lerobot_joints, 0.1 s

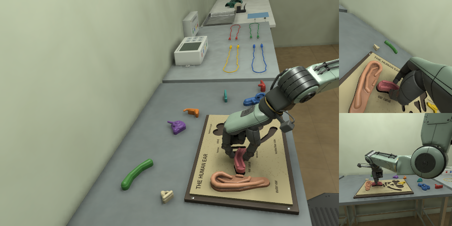R joints -38 2 95 -32 -72 55, 523 232 59, 5 -1 -100, 97 -22 5, 9, tips 19 36 148, 21 76 150, 8 54 76, -13 52 68. Torso joints 830. Camera 548 853 583, 22 -84 -50, -97 -17 -14
{"j1.pos": -38.3, "j2.pos": 1.6, "j3.pos": 95.3, "j4.pos": -31.7, "j5.pos": -71.9, "j6.pos": 54.6, "grip.pos": 8, "thumb_x.pos": 19.2, "thumb_y.pos": 36.5, "thumb_z.pos": 148.1, "index_x.pos": 20.7, "index_y.pos": 75.5, "index_z.pos": 150.0, "middle_x.pos": 8.5, "middle_y.pos": 54.0, "middle_z.pos": 75.9, "ring_x.pos": -13.5, "ring_y.pos": 52.0, "ring_z.pos": 67.7, "t1.pos": 829.6}

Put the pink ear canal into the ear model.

{"j1.pos": -38.3, "j2.pos": 1.6, "j3.pos": 95.1, "j4.pos": -31.8, "j5.pos": -72.0, "j6.pos": 54.9, "grip.pos": 0, "thumb_x.pos": 20.3, "thumb_y.pos": 45.3, "thumb_z.pos": 146.1, "index_x.pos": 21.7, "index_y.pos": 66.7, "index_z.pos": 147.7, "middle_x.pos": 8.4, "middle_y.pos": 53.7, "middle_z.pos": 76.2, "ring_x.pos": -13.5, "ring_y.pos": 52.1, "ring_z.pos": 67.7, "t1.pos": 829.6}
